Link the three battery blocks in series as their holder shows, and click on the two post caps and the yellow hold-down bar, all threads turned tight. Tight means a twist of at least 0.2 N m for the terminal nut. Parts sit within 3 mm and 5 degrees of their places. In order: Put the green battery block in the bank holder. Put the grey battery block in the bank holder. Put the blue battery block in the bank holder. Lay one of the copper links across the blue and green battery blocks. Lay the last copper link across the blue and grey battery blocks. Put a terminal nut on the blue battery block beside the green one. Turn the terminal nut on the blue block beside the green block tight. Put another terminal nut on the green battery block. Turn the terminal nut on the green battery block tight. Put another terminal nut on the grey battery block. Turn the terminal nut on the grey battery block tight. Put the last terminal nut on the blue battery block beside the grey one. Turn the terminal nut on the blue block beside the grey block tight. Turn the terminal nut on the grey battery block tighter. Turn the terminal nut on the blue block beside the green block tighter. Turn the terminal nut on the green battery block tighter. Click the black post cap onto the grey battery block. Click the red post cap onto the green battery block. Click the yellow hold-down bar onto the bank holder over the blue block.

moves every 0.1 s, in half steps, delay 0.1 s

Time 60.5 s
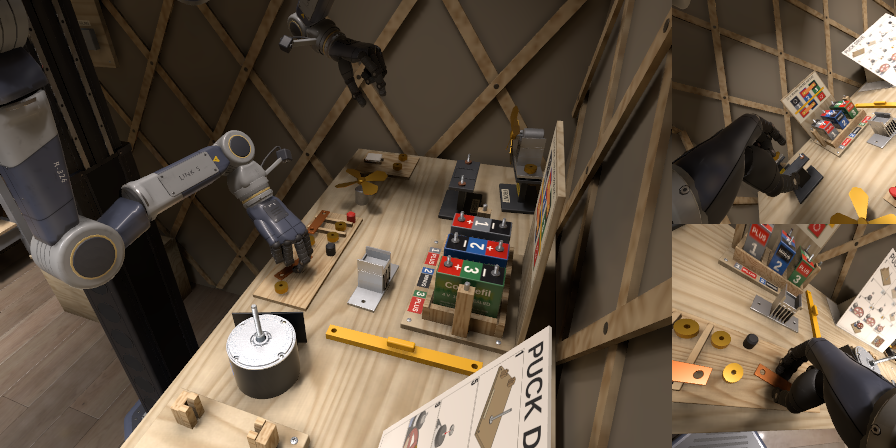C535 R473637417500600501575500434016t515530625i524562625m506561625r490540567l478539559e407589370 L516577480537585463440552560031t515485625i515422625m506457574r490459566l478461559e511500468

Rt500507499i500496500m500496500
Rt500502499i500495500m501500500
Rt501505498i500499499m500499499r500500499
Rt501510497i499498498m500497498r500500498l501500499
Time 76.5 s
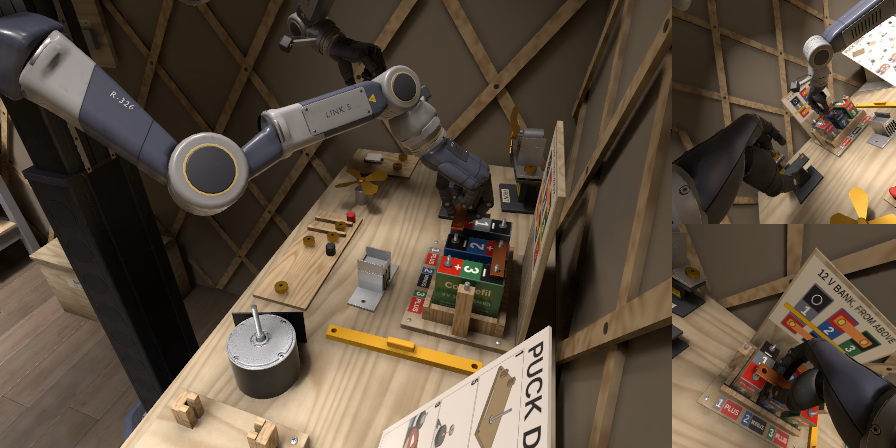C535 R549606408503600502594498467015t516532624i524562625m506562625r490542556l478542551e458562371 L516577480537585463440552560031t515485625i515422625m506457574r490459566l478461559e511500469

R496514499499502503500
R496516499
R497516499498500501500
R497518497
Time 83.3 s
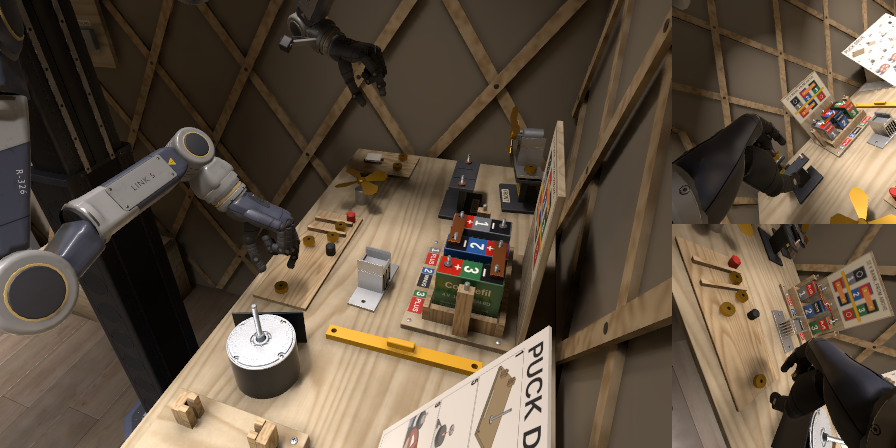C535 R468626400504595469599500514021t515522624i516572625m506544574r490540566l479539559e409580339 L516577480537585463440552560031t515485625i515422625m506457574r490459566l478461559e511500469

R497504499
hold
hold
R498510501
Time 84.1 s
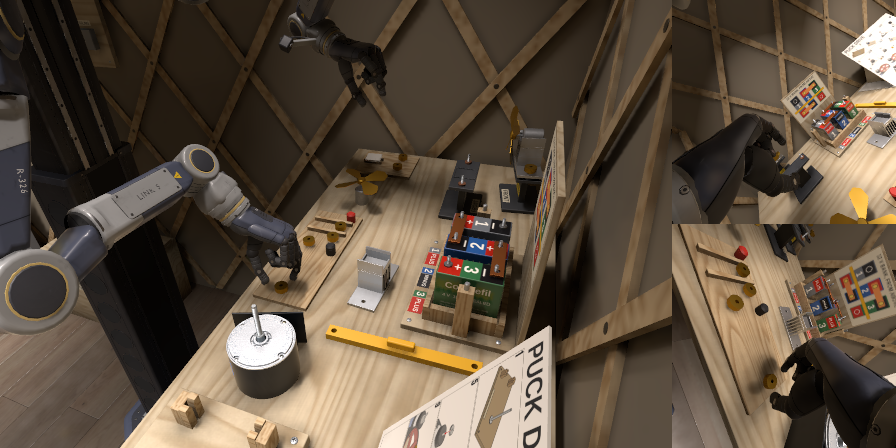C535 R469632400504595469599500514021t515522624i516572625m506544574r490540566l479539559e409580339 L516577480537585463440552560031t515485625i515422625m506457574r490459566l478461559e511500469

R498520501
R498510501
hold
hold
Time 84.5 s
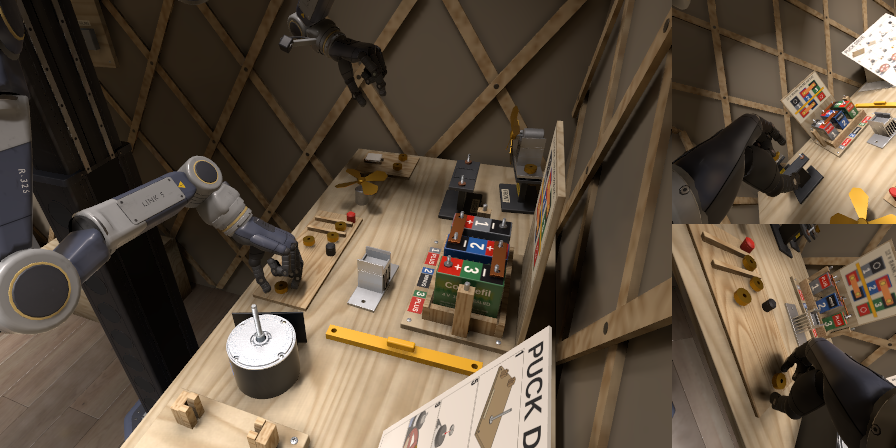C535 R469636400504595470599500514021t515522624i516572625m506544574r490540566l479539559e409580339 L516577480537585463440552560031t515485625i515422625m506457574r490459566l478461559e511500469

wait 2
Rt500504500i500497500
hold
Rt500504500i500496500
Rt500503500i500497500
Rt500503500i500496500
Ri499496500
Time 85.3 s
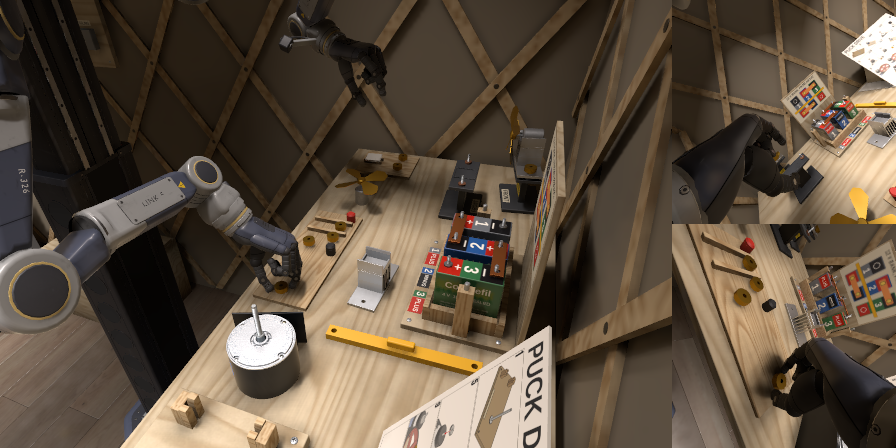C535 R469636400504595470599500514014t515527624i516568625m506544574r490540566l479539559e409580339 L516577480537585463440552560031t515485625i515422625m506457574r490459566l478461559e511500469

Rt499503500i499496500
Ri500496500
Rt500502500
Rt502510498i502489497m500500498r500501498l500500499
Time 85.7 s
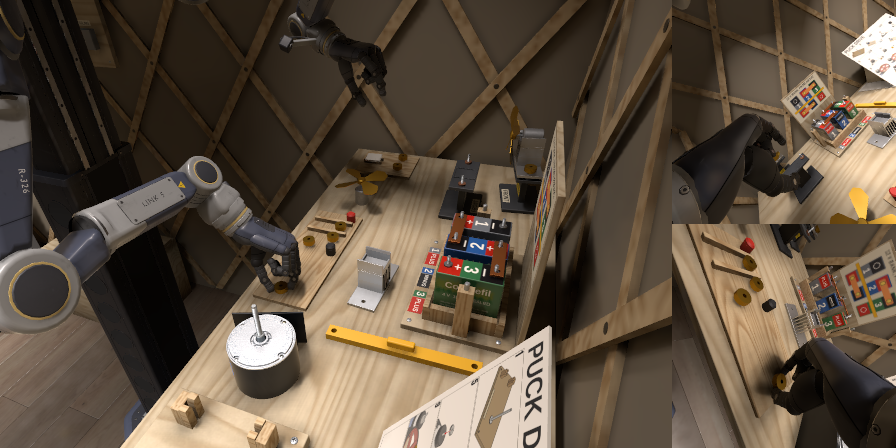C535 R469636400504595470599500514011t515528624i515565626m506544574r490540566l479539559e409580339 L516577480537585463440552560031t515485625i515422625m506457574r490459566l478461559e511500469

Rt502519494i503482493m500500497r500500497l500500497
Rt502522493i503480492m500500497r500500497
Rt502523492i503479492m500500497r500500497l501500497
Rm500500497r500500497
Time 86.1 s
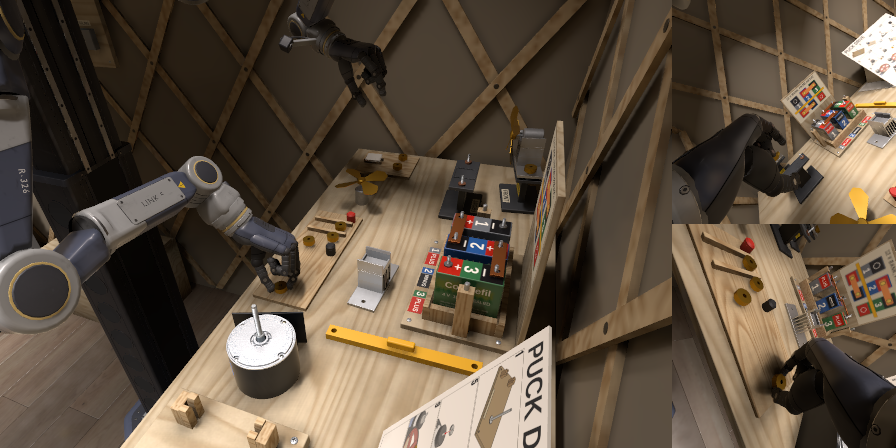C535 R469636400504595470599500514009t515529624i515563625m506544571r490540563l479539557e409580339 L516577480537585463440552560031t515485625i515422625m506457574r490459566l478461559e511500469

Rm500500497r500500497l501501498
Rm500500497r500500497l500500498
hold
Rm500500497r500501497l500500498
hold
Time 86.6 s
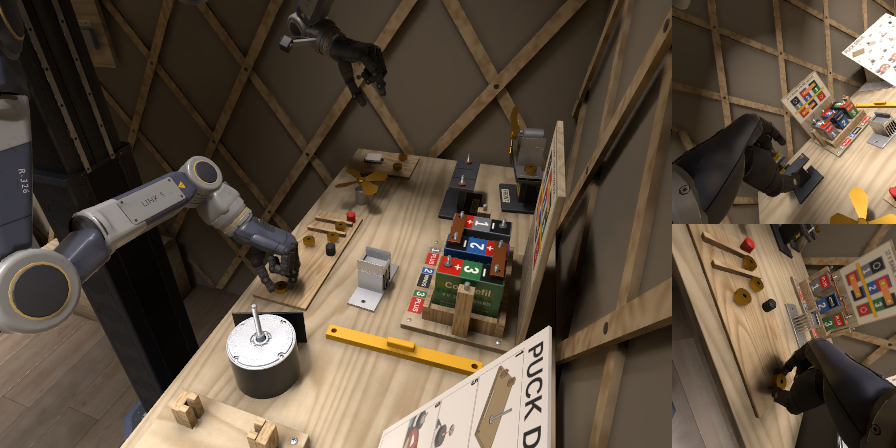C535 R469636400504595470599500514009t515530624i515563625m506544566r490541558l479540552e409580339 L516577480537585463440552560031t515485625i515422625m506457574r490459566l478461559e511500469

R498500501m500500497
Rr499501499l500501499
R498500501
Rm500501498r500501499l500501499
hold
R497496499
R499482498500498500500r499502499l500501500
R508466497500496500500
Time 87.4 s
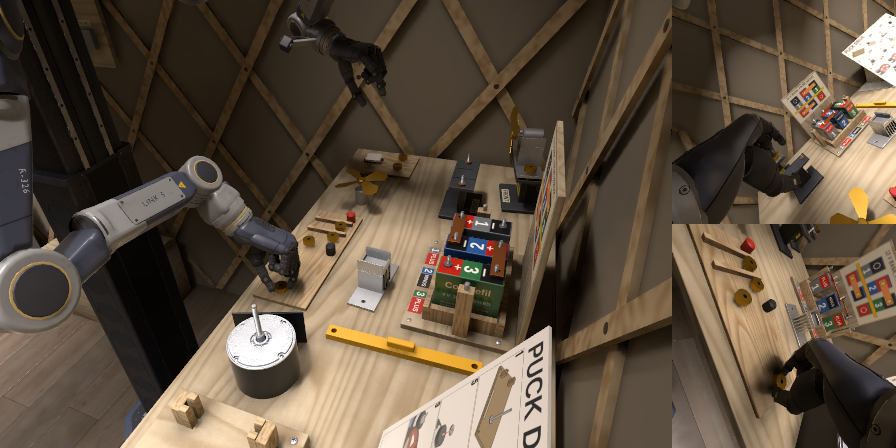C535 R469635400504595470599500515009t515530624i515563625m507545562r490542556l478541551e409580339 L516577480537585463440552560031t515485625i515422625m506457574r490459566l478461559e511500469

R531452491500488500500
R554444486500480500500
R572444482502474499500
R580446481502470499500
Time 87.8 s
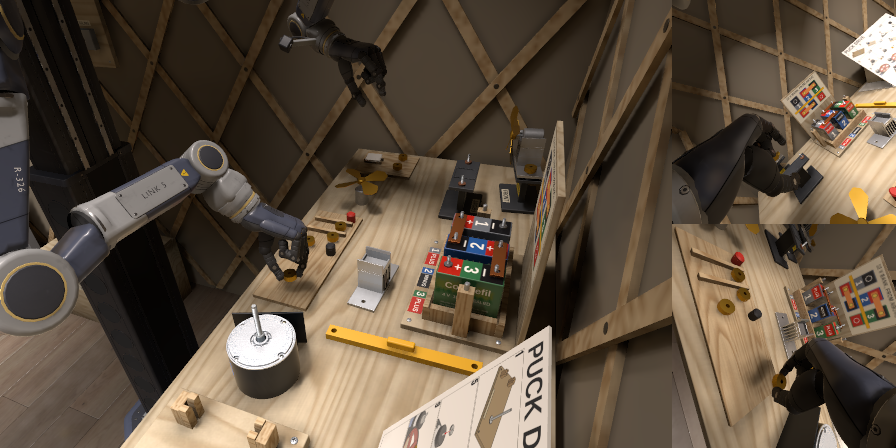C535 R478625398507595470597501526009t515530624i515563625m507545562r489543556l478542551e412577336 L516577480537585463440552560031t515485625i515422625m506457574r490459566l478461559e511500469

R582448480499470498500
R580450481499470498500
R578452480499470498500
R572454482502472499500
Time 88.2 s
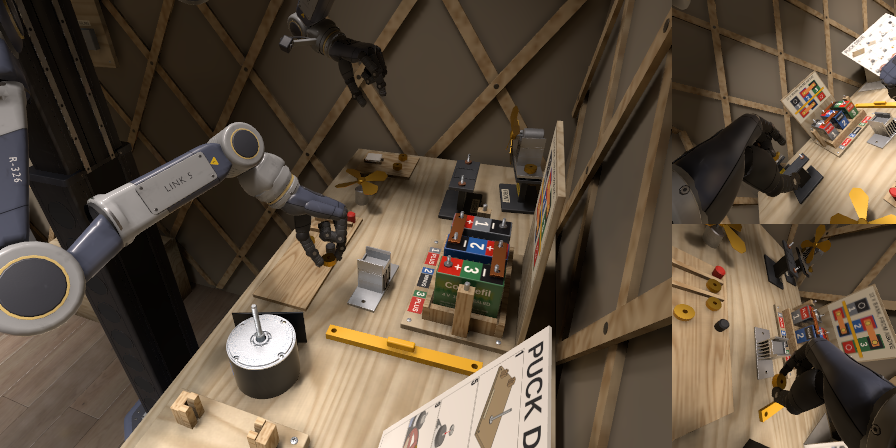C535 R497614394514595473588500547009t515530624i515563625m507545562r489543556l478542551e423570330 L516577480537585463440552560031t515485625i515422625m506457574r490459566l478461559e511500469

R555462487502480499500
R535474492501488497500
R515488495501494497500
hold
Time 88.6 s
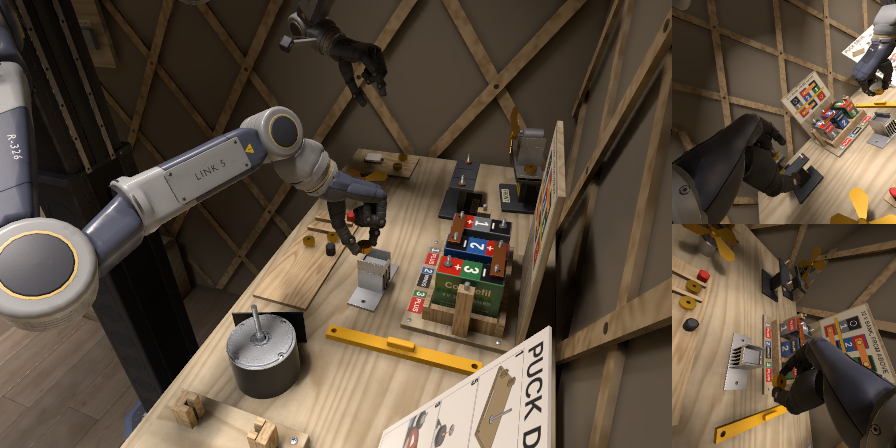C535 R508607391518595476581500559009t515530624i515563625m507545562r489543556l478542551e430563327 L516577480537585463440552560031t515485625i515422625m506457574r490459566l478461559e511500469

hold
hold
hold
hold
hold
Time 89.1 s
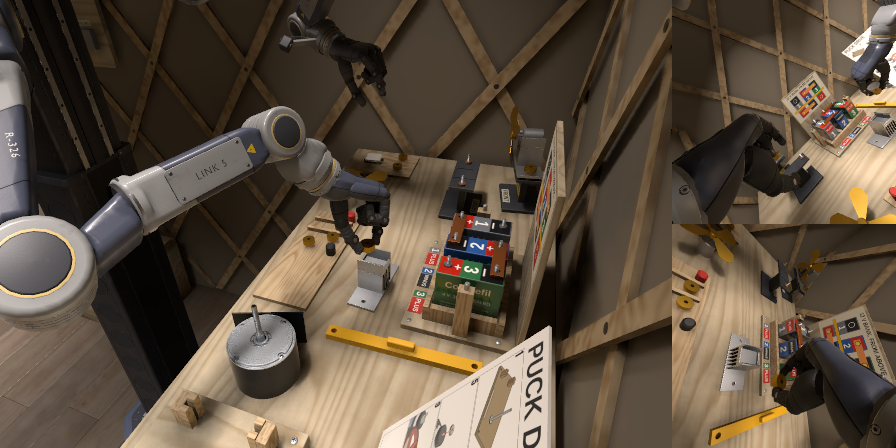C535 R508607391519595476581499559009t515530624i515563625m507545562r489543556l478542551e429563327 L516577480537585463440552560031t515485625i515422625m506457574r490459566l478461559e511500469

R496500499
hold
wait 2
B502503500
B509513499
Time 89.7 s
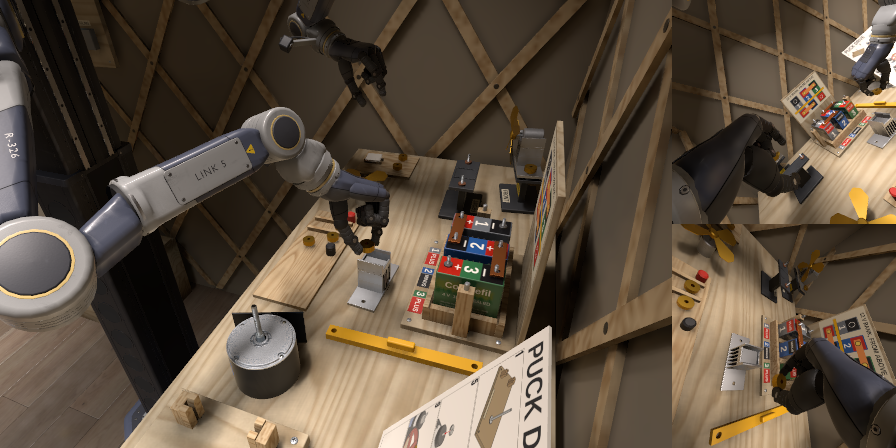C535 R508607391519595476581499559009t515530624i515563625m507545562r489543556l478542551e429564327 L516577480537585463440552560031t515485625i515422625m506457574r490459566l478461559e511500469

B518526497
B526536496
B530541496
B529541497
